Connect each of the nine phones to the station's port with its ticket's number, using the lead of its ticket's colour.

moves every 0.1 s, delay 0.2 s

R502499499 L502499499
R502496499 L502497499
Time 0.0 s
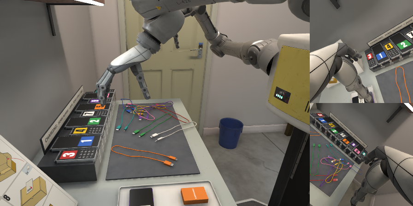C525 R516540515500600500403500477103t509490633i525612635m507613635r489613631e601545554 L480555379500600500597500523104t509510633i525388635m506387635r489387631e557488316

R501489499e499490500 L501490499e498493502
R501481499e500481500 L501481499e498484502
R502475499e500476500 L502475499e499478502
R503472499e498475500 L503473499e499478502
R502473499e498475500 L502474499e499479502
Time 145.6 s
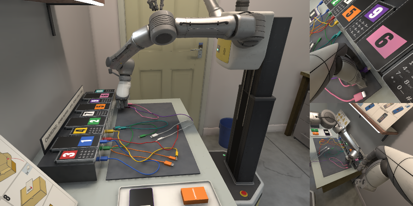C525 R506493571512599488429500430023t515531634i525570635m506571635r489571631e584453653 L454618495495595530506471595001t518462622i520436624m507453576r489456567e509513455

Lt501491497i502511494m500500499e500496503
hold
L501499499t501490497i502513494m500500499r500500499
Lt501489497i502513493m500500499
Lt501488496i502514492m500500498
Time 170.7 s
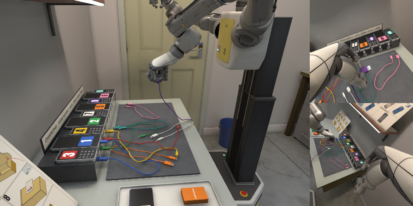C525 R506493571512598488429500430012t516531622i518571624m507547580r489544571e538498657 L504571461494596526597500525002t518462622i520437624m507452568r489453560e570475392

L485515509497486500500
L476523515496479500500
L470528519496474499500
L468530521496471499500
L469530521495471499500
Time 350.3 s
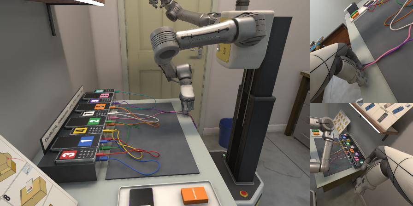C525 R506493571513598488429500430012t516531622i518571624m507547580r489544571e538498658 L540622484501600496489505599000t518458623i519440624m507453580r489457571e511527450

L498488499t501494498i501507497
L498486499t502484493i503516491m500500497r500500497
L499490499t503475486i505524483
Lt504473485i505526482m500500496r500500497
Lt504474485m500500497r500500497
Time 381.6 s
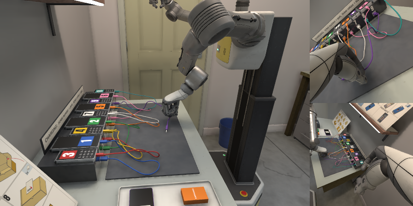C525 R506493571513598488429500430012t516531622i518571624m507547580r489544571e538498657 L519616461497600499600503509000t519454622i520444624m507451567r488453560e540508400

Lt503477487
Lt503477488
Lt503477488
Lt503477488
Lt503477487
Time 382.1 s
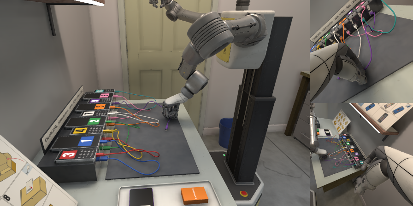C525 R506493571513598488429500430012t516531622i518571624m507547580r489544571e538498658 L520620463495600499600505508000t519454622i520444624m507451567r488453560e541515399

L500499500t503477487
Lt503477487
Lt503477487
L501499500t503477487
Lt503477487
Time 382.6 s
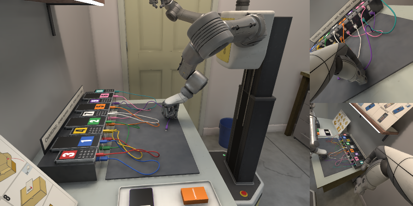C525 R506493571513598488429500430012t516531622i518571624m507547580r489544571e538498657 L519620463495600499600505508000t519454622i520444624m507451567r488453560e541515399

Lt502477488
Lt501485492i503515489m500500502r501501503
L501500500t499501498i500499496m500501507r501501505
Lt498513500i499488499m500503509r501503508
Lt497516501i498487500m499500507r500501506
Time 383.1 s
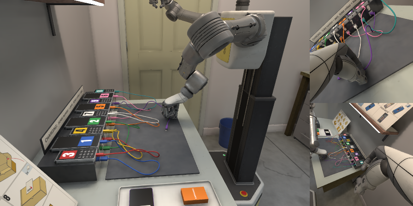C525 R506493571513598488429500430012t516531622i518571624m507547580r489544571e538498657 L519620463495600499600505508000t519454622i520443624m507452569r489454562e541515399

Lt497515502i498489501m499499504r500501505
Lt499506501i499496501m500500502r500501504
L501498500t500501500m500500502
L501497500t500498500m500500502
L501493500i500501500m500500502
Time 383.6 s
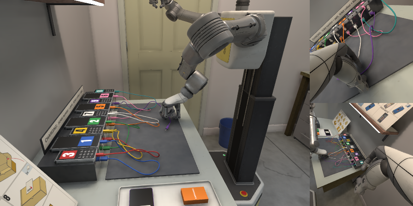C525 R506493571513598488429500430012t516531622i518571624m507547580r489544571e538498657 L519620463495600499600505508013t516470622i518429624m507453578r490456571e541515399

L501489500
L501483500
L501478500
L501476500
L501478500
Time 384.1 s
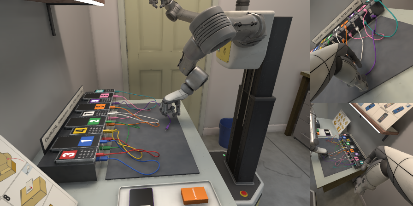C525 R506493571513598488429500430012t516531622i518571624m507547580r489544571e538498657 L519614463495600499600505508011t517469622i518430624m507453580r490457572e542512398

L501486501
L501495500
L501499500
hold
hold
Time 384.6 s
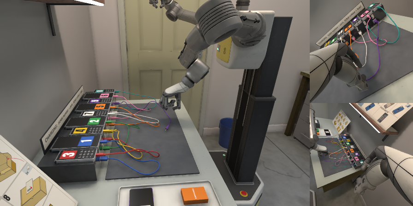C525 R506493571513598488429500430012t516531622i518571624m507547580r489544571e538498657 L519607463495600499600505508011t517468622i518430624m507453580r490457572e545505396

hold
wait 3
L501493498500485500500
L500486496501470499500e482503516
L500483496501464499500
L500482496500463500500
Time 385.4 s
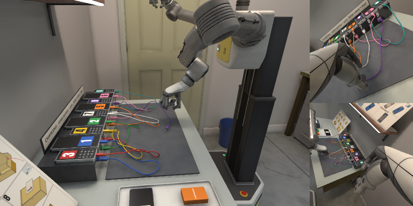C525 R506493571513598488429500430012t516531622i518571624m507547580r489544571e538498657 L519605463496600499597504522011t517468622i518430624m507453580r490457572e544506397

L500482494499463499500
L500483494500463499500
L499484493500462499500
L500486493500463499500e489497513
L499489491500463500500e489485515
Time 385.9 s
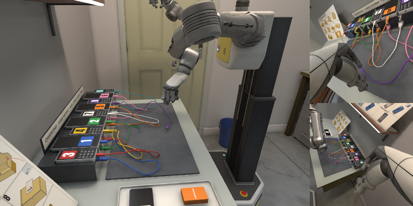C525 R506493571513598488429500430012t516531622i518571624m507547580r489544571e538498657 L519596460498600498562503578011t517468622i518430624m507453580r490457572e535508405

L498492489500462500500e493485510
L499499488500463499500e496492506
L499507489500463499500e496499504
L499512491500463500500e497507501
L499514492500463500500
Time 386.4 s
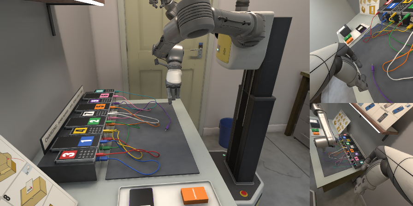C525 R506493571513598488429500430012t516531622i518571624m507547580r489544571e538498657 L518593455500600498499502600011t517468622i518430624m507453580r490457572e532503409

L500515493501464500500
L500516494501464501500
L500516494501464501500
L500516494500464501500
L501515494500465501500
